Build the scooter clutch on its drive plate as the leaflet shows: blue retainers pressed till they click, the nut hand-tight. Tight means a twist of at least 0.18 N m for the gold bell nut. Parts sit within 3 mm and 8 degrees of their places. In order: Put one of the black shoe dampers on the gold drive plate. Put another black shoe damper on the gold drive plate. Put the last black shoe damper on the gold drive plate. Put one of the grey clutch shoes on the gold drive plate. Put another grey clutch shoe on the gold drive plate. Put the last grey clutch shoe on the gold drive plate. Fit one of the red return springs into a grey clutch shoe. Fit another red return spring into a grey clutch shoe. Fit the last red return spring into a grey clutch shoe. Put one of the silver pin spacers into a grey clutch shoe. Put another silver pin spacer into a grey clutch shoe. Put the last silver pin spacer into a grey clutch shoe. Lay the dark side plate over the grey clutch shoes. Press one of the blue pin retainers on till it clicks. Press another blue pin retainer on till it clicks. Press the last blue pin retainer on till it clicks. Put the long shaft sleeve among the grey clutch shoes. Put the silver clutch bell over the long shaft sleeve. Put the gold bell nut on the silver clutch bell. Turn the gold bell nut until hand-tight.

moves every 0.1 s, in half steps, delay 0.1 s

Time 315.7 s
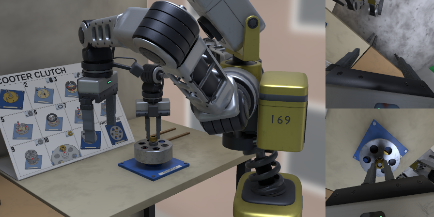C516 R491630607500600500600500497021e542566657 L464584490500600500472500404110e500522428

hold
R500502502500504500500
hold
hold
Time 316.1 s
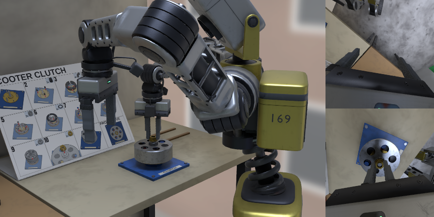C516 R491630607500600500598500479021e542565657 L464584490500600500472500404110e500521428

R498502502502498500510
R498502502502498500509
R500502500500492500500
R502500498498456500500
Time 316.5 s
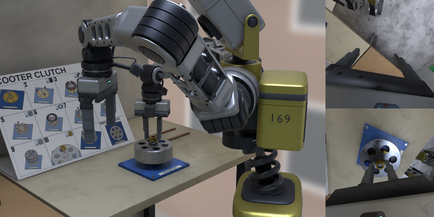C516 R491630607500600501598500481030e542565657 L464584490500600500472500404110e500521428

R500498500500416500500
R500498500500398500500
R500500500500394500500e500494498
R500500500500394500500
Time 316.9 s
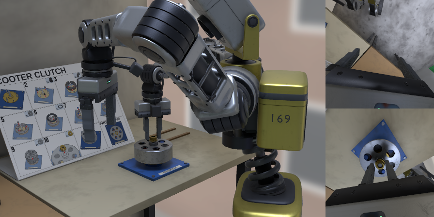C516 R491630607500600500587500550030e542565657 L464584490500600500472500404110e500522428

R500498500500394500500
R500500500500394500500
R500502500500394500500e502496502
R500500500500394500500
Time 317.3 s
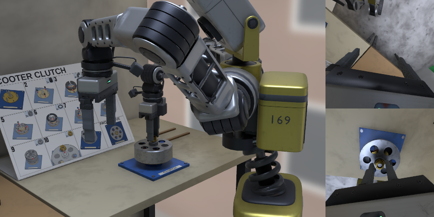C516 R491630607499600500524500597030e542565657 L464584490500600500472500404110e500522428

R500500500500394500500
R500500500500394500500
R500500500500394500500
R500500500500394500500e500494500
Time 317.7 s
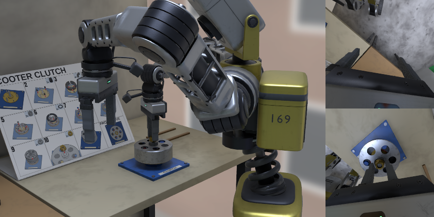C516 R491630607500600500446500584030e542565657 L464584490500600500472500404110e500522428

R500500500500394500500
R500500500500394500500
R500500500500394500500
R500500500500396500500
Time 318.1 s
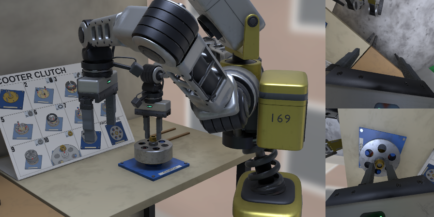C516 R491630607500600499404500529030e542565657 L464584490500600500472500404110e500521428

R500500500500396500500e498494498
R500500500500394500500
R500498500500394500500
R500500500500394500500
